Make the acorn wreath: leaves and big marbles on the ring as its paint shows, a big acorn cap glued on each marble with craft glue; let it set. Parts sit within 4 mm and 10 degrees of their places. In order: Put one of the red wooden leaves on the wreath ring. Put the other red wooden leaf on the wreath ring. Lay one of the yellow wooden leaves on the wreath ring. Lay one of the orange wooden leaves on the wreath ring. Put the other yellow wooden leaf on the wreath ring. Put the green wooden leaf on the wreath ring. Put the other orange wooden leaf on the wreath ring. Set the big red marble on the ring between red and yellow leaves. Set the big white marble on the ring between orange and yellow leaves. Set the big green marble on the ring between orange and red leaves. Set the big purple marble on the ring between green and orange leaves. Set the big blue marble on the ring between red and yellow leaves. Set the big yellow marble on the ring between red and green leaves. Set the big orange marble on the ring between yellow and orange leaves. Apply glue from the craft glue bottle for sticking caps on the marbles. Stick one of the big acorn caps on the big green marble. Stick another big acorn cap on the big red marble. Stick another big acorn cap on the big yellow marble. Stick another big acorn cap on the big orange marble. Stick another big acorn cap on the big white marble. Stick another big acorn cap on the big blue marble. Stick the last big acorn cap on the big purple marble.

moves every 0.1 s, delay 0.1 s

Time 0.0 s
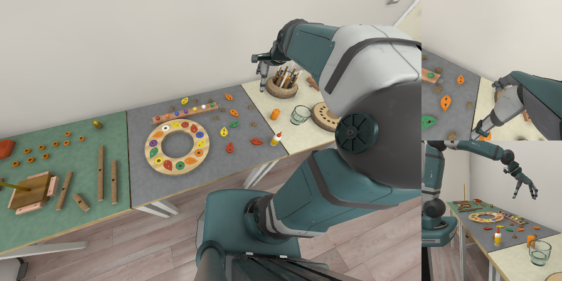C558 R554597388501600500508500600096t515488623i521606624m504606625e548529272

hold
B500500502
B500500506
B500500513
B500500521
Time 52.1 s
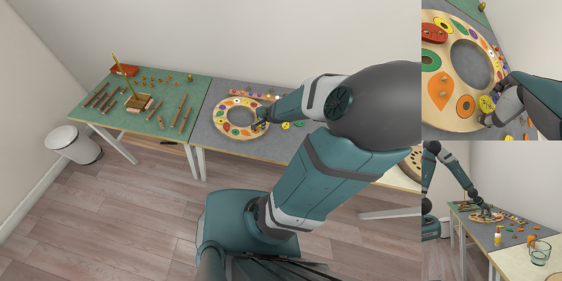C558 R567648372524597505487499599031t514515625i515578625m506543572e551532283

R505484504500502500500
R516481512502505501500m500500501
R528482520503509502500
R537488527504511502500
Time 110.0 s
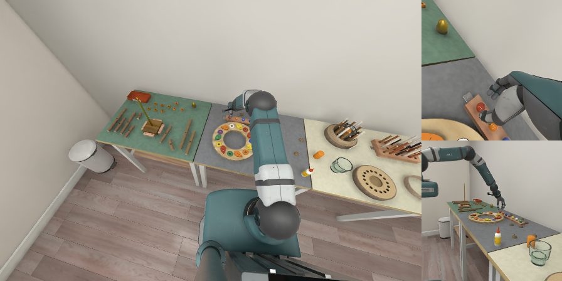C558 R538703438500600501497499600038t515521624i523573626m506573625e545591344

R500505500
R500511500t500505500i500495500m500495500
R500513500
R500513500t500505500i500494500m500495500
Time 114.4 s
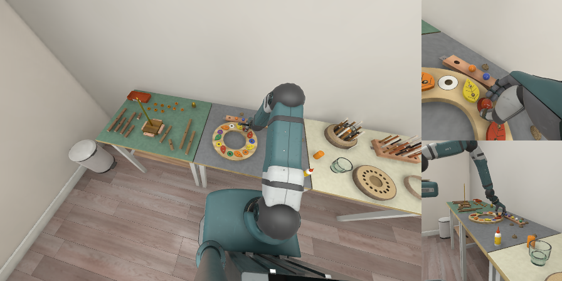C558 R565709409484599507538500593028t515525624i524568626m507568625e560579339

R516481506499500498500
R527482510499500497500
R537487515498499495500
R544493517498499494500t500495500i500505500m500505500
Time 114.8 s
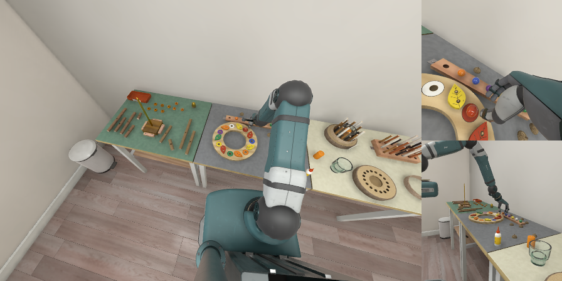C558 R573702412487599506538499593028t515525624i524568626m507568625e562575337

R547497518498499494500
R546500518498499494500t500496500
R542502516498498494500
R537503513498498495500
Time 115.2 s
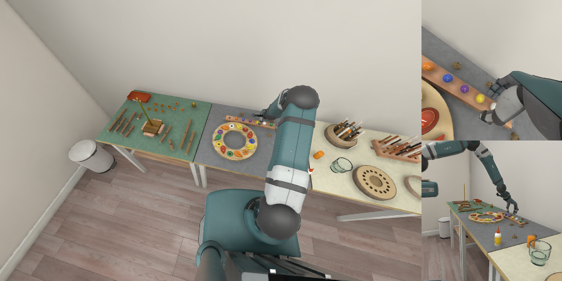C558 R592701420496600502536500593037t515521624i524573626m507573625e570580337

R526505508
R515506504499499498500
R507504502
hold
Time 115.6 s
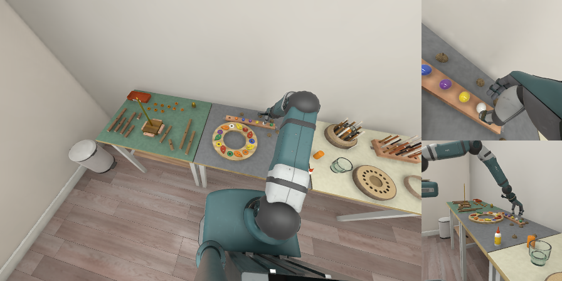C558 R601703423500600500534500594038t515521624i524573626m507573625e574586338

hold
hold
R500505500
R500511500t500506500i500494500m500495500
R500514500
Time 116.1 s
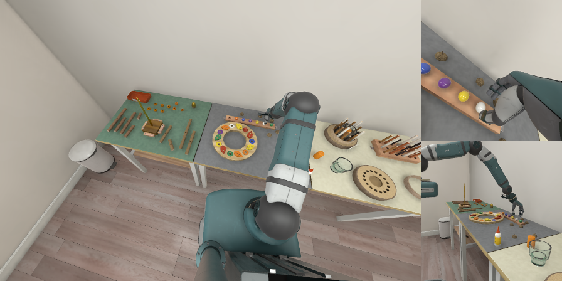C558 R601704423500600500534500594038t515521624i524573626m507573625e575587338

R500513500t500506500i500493500m500495500
R500511500501500500500t500505500i500493500m500495500
R500509500t500504500i500493500m500495500
R500506500t500504500i500493500m500495500
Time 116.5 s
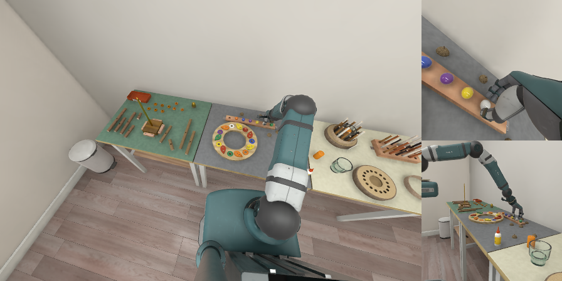C558 R601709423500600500534500594024t515527624i524565626m507567625e575591339

Rt500499500i500493500m500494500
Ri500499499m500495500
Rt500503500i499496499m500499500
Rt501508498i499495498m500499498
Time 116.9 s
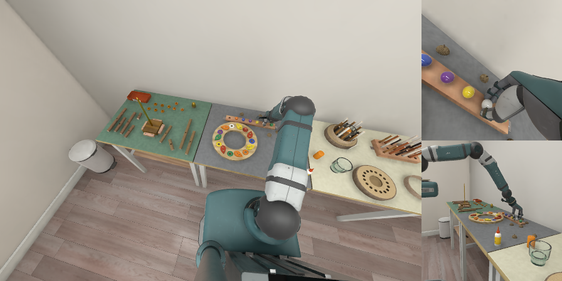C558 R601710423500600501534499594020t515526625i525560626m507561626e575592340

Rt501513497i499493498m499498498
Rt501514497i499492498m499496498
hold
R501499500t501512497
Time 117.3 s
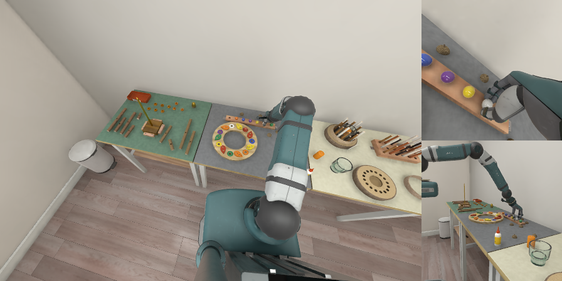C558 R601711423500600501534499594018t515528625i525560626m506562625e575592340

R500493500
R498485500i498492497
R488477499500498500500
R476474498500496500500
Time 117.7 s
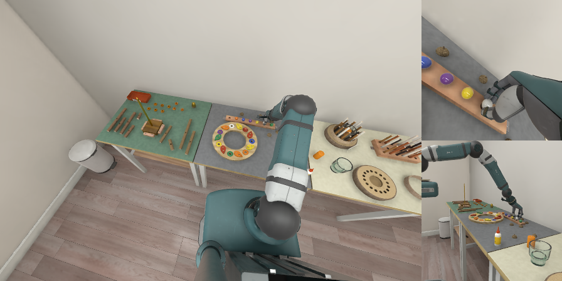C558 R601708423500600501534499594017t514528625i525560626m506562625e575589339

R461477497500494500500
R450485496499492500500
R444493496499491500500
R442497496500491500500
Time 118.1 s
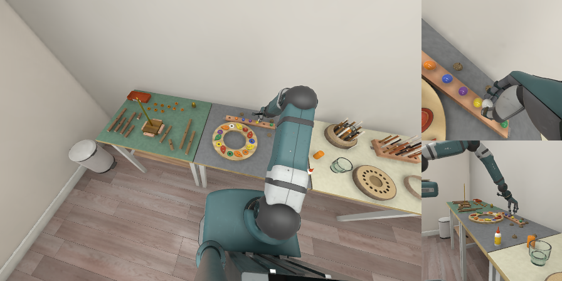C558 R587699422500600501526499597017t514528625i525559626m506562625e568579337

R442499496500490500500
R442500496500490500500
R442503496500490500500
R443506496500490501500
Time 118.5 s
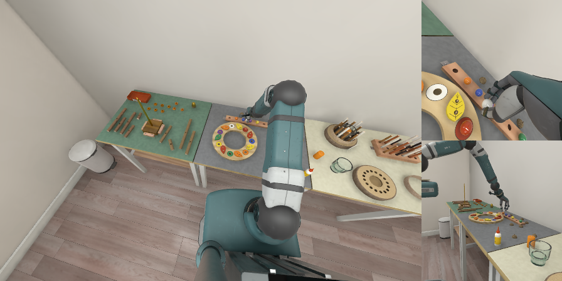C558 R564698420500600501512499599017t514528625i525559626m506562625e557575338

R449512497499491501500
R458518497499493500500
R474520498500496500500t503512497
R488517499
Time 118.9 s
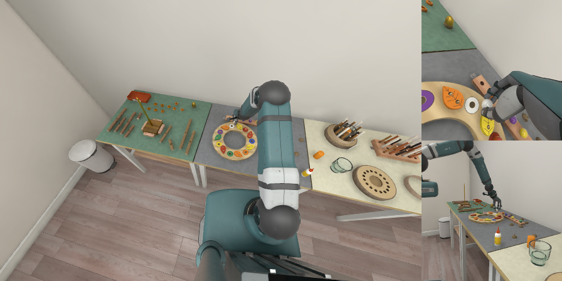C558 R544703418500600500500500600017t514528625i525559626m506562625e547578339

R496510500
R499504500500500500500
hold
hold
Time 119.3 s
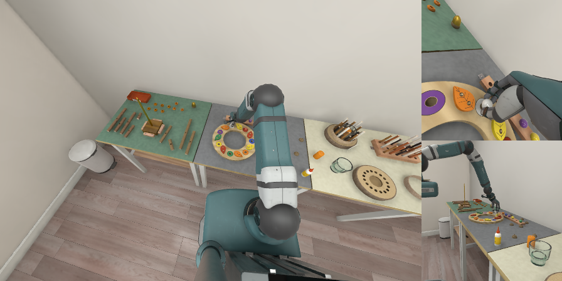C558 R541708418500600500498500600017t515528625i525560626m506561625e546581341

R500503500t501506499i499496499m500498500
R500506500t499500500i500499500m500499500
R500506500t500498500i500502500m500502500
Rt500496500i500504500m500504500
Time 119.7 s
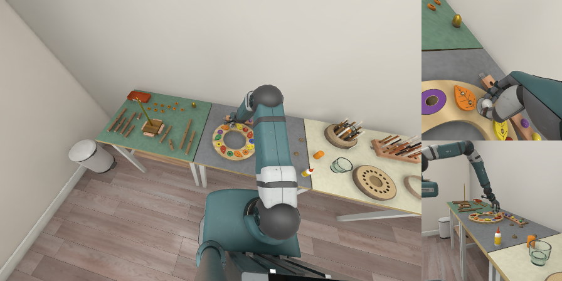C558 R541709418500600500498500600019t514527625i525560626m506562625e546582341

Rt501495500i500511500m500507500
Rt501496499i499509499m500505500
Rt500501499i499505499
Ri499500500
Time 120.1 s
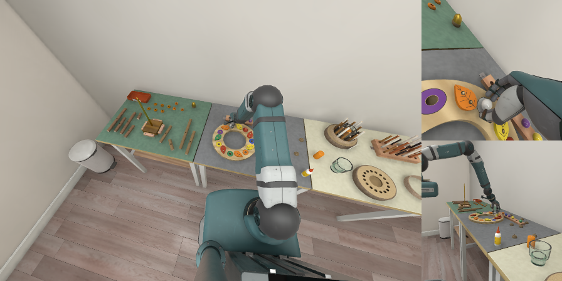C558 R541710418500600500498500600032t515522624i524569626m506568625e546583341

R500498500i500499500
R502492500i500499500
R506485500500501500500
R518481500500503500500
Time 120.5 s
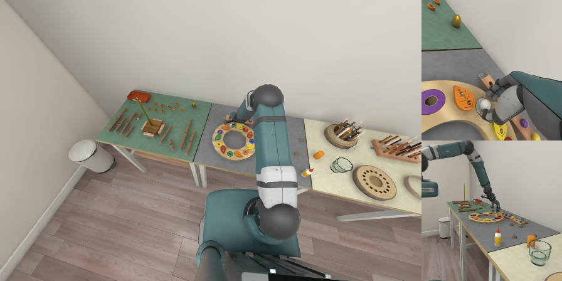C558 R541708418500600500498500600029t515525624i524569625m506568625e546582341

R532482500500506500500
R544487501500508500500
R550493501500509500500t500495501i500505500m500505500
R553497501500509500500
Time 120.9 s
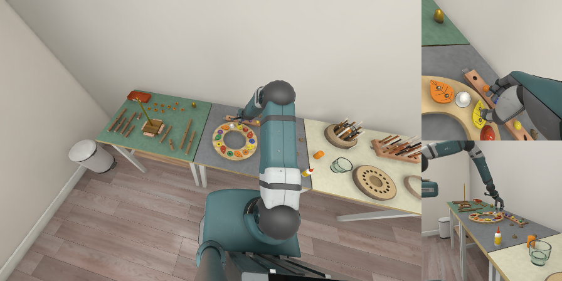C558 R555701418500600500507500600029t515525624i524569625m506568625e552577339

R554499501500510500500t500496500
R554500501500509500500
R554500501500509500500
R554500501500509500500
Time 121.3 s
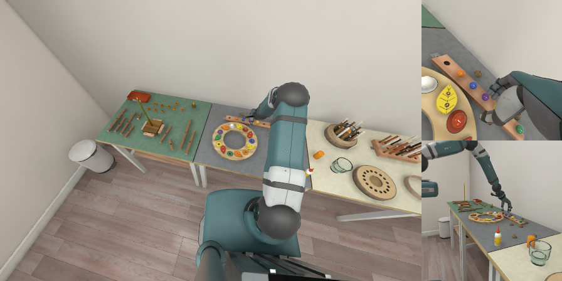C558 R576701419500600500521500598038t515520624i524573626m506573625e562578338

R554500500500509500500
R554500500500508500500
R553501500500508500500
R549502501500507500500
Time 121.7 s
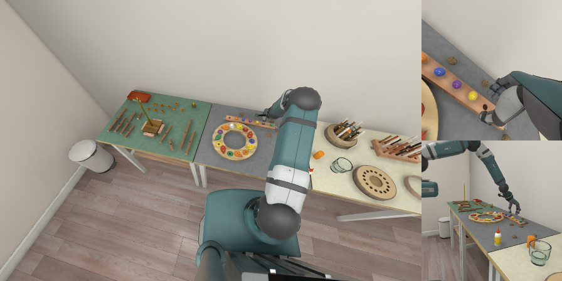C558 R598701419500600500533500594038t515520624i524573626m506573625e572581337

R542503501500506500500
R529505500501504500500
R518506499501503499500
R509504499
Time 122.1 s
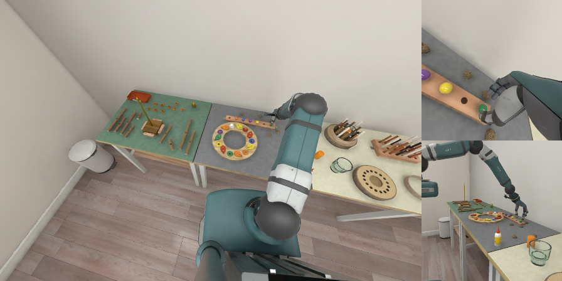C558 R612703420500600500540500591038t515520624i524573626m506573625e579586336

hold
R500500500500500500500
hold
R500501500
R500505500
R500511500t500505500i500495500m500495500
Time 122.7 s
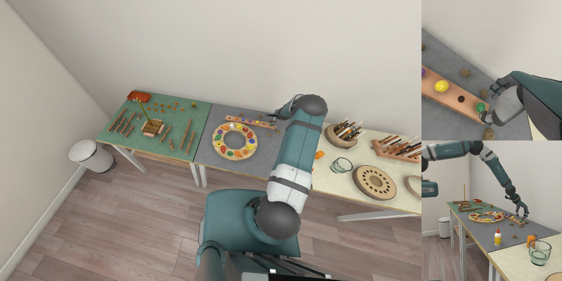C558 R614703420500600500541500591038t515520624i524573626m506573625e580587336

R500514500
R500513500i500494500m500495500
R500511500t500504500i500494500m500495500
R500509500t500503500i500494500m500495500
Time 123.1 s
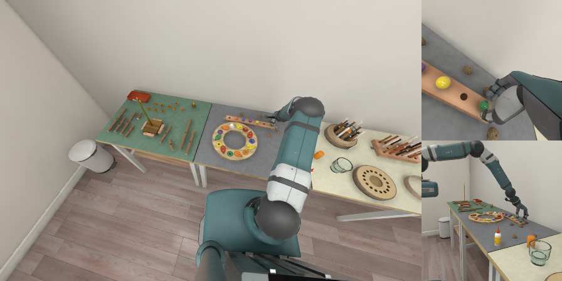C558 R614708420500600500541500591029t515525624i524569626m506568625e581591337

R500505500t500503500i500494500m500495500
Rt500504500i500494500m501495500
Rt500499500i500494500m501495500
Rt500501500i499498500m500499500
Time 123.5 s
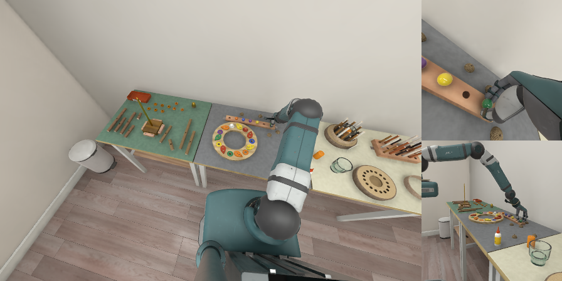C558 R614711420500600500541500591020t515527624i524562626m506563626e581593337

Rt501505499i499497499m500498499
Rt501510498i499496498m499497498
Rt501511498i499495498m500496498
hold
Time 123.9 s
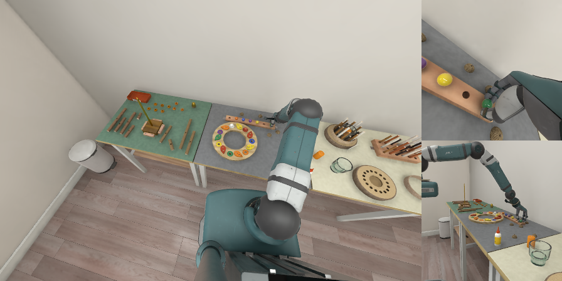C558 R614711420500600500541499591019t515528624i524561626m506562626e581593337

R500499500t501511497i499493498m500494498
R499493499
R495485497500499500500
R485480490500498500500
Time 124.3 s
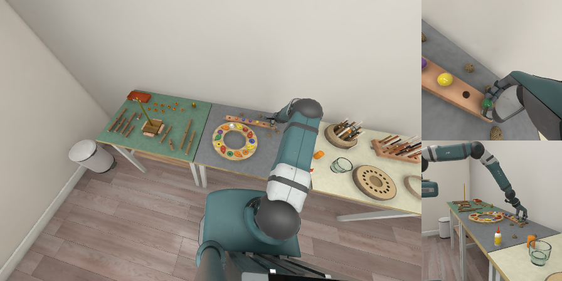C558 R614710419500600500541500591018t515528624i524561626m507561625e581592337

R473481481500497500500
R464487473500496500500
R458493469499495500500
R455497468499494500500
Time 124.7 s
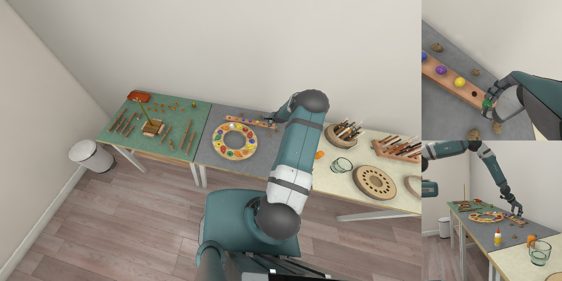C558 R604703412500600501537499593018t515528624i524560626m507561625e577580335

R455499468499494500500
R454500467499494501500
R454500467500494501500
R454500468500493500500
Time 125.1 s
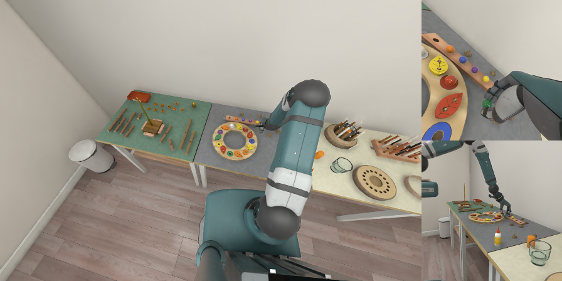C558 R586702399500600500529500596018t515528624i524560626m507561625e569571332

R454500468500492500500
R453501468499492500500
R454501468499491501500
R454500468499491500500
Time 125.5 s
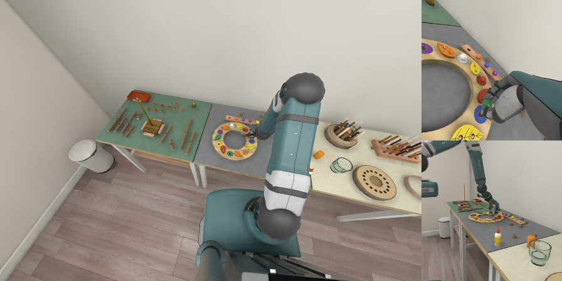C558 R568702385500600501519499598018t515528624i524560626m507561625e561565331

R453500468500490500500
R453501468500489500500
R454503468499489500500
R458506471499489501500
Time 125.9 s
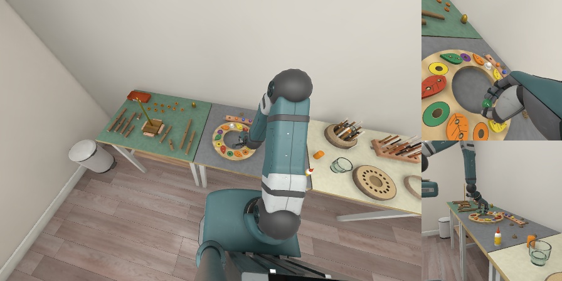C558 R549702372501600501504499600018t515528624i524560626m507561625e551562330

R463509475500490501500
R475512484500493501500
R487513491
R494509497
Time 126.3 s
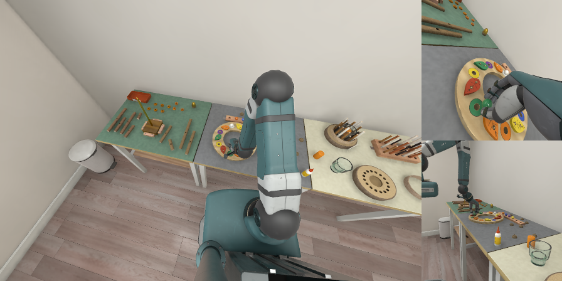C558 R535705362500600501491499600018t515528624i524560626m507561625e542565331

hold
hold
hold
R500503500t501508498i499495498m500496498
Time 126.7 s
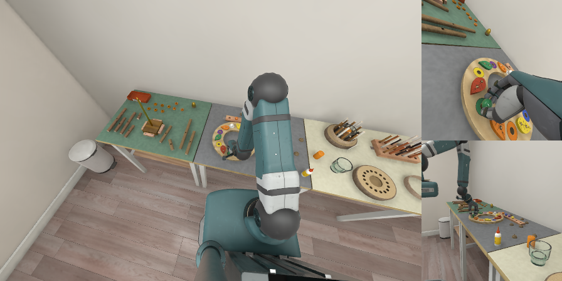C558 R534708361500600500490500600018t515528624i524560626m507561625e540567333

R500506500500499500500t500503500i500498500m500499500
R500505500t500499500i500501500m500501500
R500502500t500497500i500504500m500503500
R500501500500500500500t500496500i500505500m500505500
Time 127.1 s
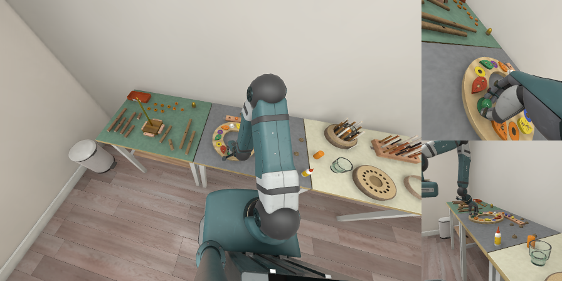C558 R534709361500600500490500599020t515527625i525561626m507562626e540569334

R500500500
Rt500499500i500505500m500504500
Rt500501500
R500499500i499502500
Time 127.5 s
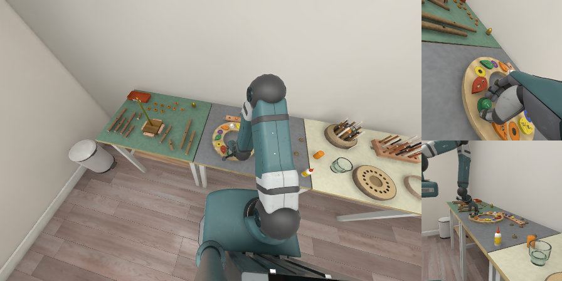C558 R534709361500600500490500599028t515523625i525566626m507567626e540569334

R501491501
R503481504500501500500t500501500
R509474514500503500500
R517473527500505500500
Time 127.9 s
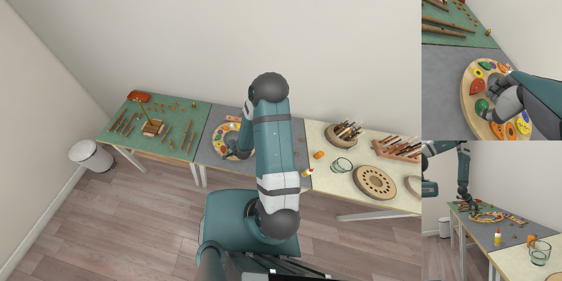C558 R534706361500600500490500600029t515525625i524568626m507568625e541565331

R525480540500507500500
R530488546500508500500t500495500i500505500m500505500
R532495549500508500500
R532498550500507500500
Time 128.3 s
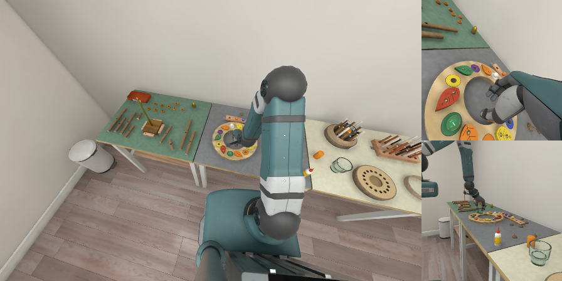C558 R543698376500600500499500600030t515524625i524569626m507569625e547559327

R532500550500506500500
R533499550500506500500
R533500549501506500500
R532500549501505500500
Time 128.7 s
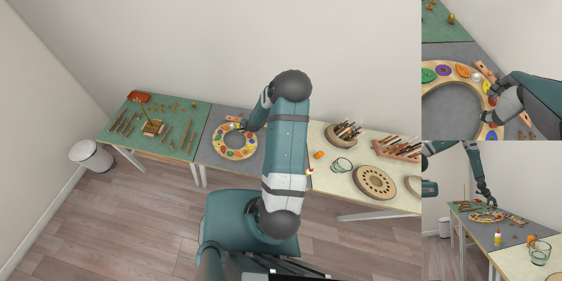C558 R555697397500600499509501600038t515520625i524573626m507573625e553564331

R532501549501504499500
R532502548501504499500
R530506544501504500500
R526510538501503500500
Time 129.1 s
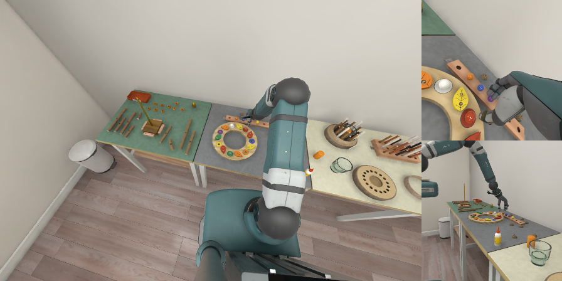C558 R568698417500600500515500599038t515520625i524573626m507573625e559574336

R517513525500502500500
R508514513
R503509504
hold
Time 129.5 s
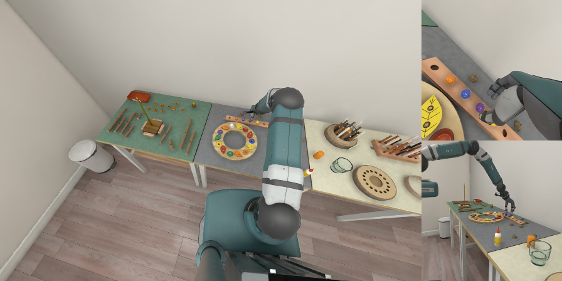C558 R576702429500600499519501598038t515520625i524573626m507573625e562585341

hold
R500500500501500500500
hold
hold
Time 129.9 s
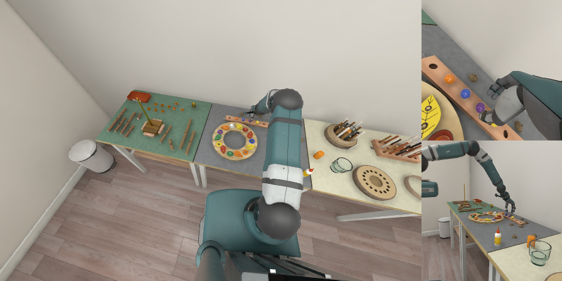C558 R576703429500600500519500598038t515520625i524573626m507573625e563586341

R500506499
R500511499t500507500i500493500m500495500
R500514500
R500513500i500493500m500495500
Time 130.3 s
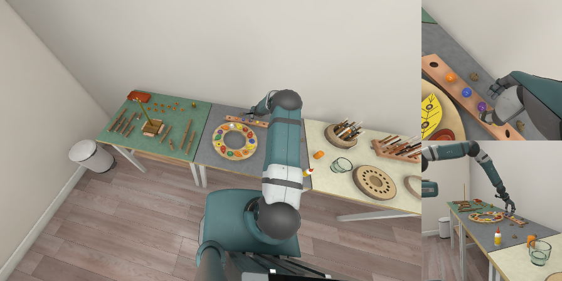C558 R576705429500600500519500598036t515521625i524572626m507572625e563587342

R500511500t500505500i500493500m500494500
R500509500t500505500i500493500m500495500
R500506500t500505500i500493500m500494500
Rt500500499i500497500m500494500
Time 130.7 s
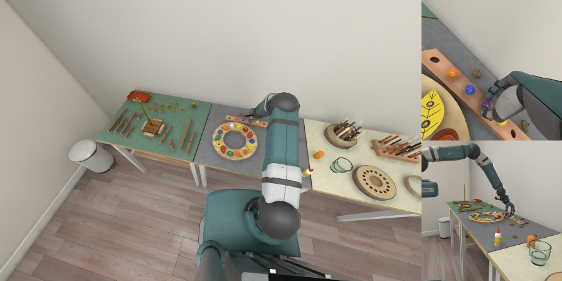C558 R576710429500600500519500598021t515528625i524562626m507565626e563591343

Rt500500499i500498499m500494500
Rt501507499i499495499m500499499
R500501499t501512498i499494498m499498498
Rt502515497i499493498m499497498
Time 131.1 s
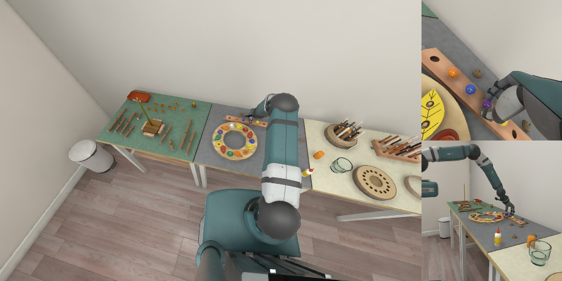C558 R576711429500600500519500598019t515527625i524560626m507561626e563592343

Rm499495498
Rt501513497m500495498
R500500500i498492498
R500494500
R498486499500499500500
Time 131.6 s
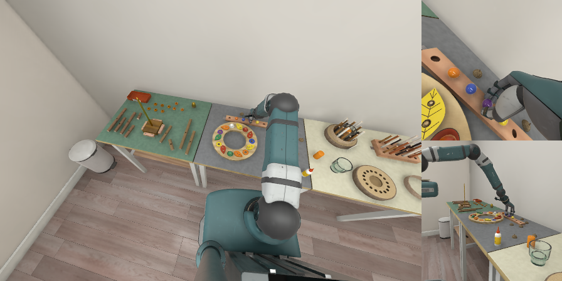C558 R576710429500600500519500598018t515529625i525560626m506562625e563591343

R490476496500496498500
R480472491500493497500
R467477486500488495500
R457485482500484493500
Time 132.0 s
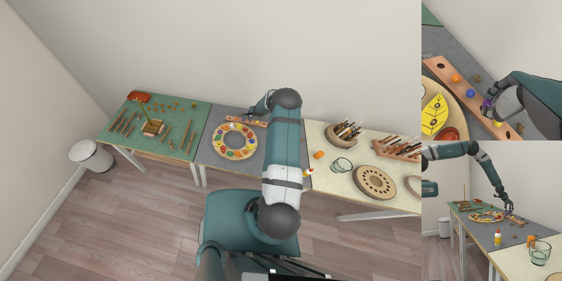C558 R572702427502600501514499599018t514529625i524560626m506562625e561583341

R453493481500482493500
R452497481501482493500
R453500480501482493500
R453501480501482493500
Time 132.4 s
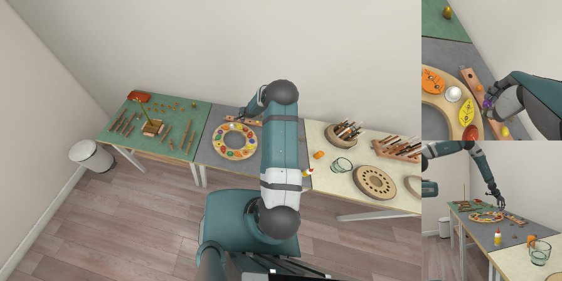C558 R555698420512599503490498599018t514529625i524560626m506562625e552575338

R453500481501482493500
R453501481502482493500
R454502480502483494500
R455506480502483494500
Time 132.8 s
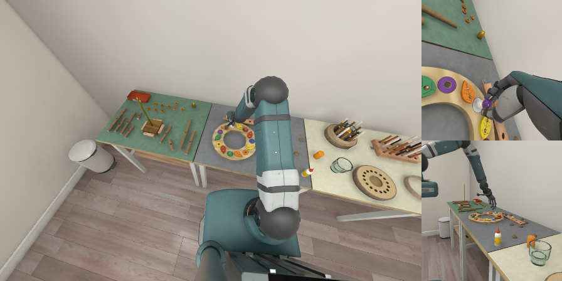C558 R536698412521597510464498593018t514529625i524560626m506562625e542571336

R460513482502484494500
R467519486501487495500
R479520491501492497500
R490517497
